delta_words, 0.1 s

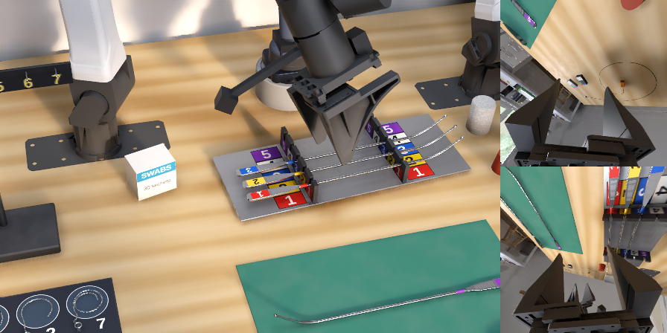R 116 666 771, 45 87 -19, -30 35 89, 75. L 450 679 802, 13 86 -50, 58 34 74, 75. Camera 785, 2 67 74, 100 -3 0

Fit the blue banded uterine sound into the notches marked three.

done
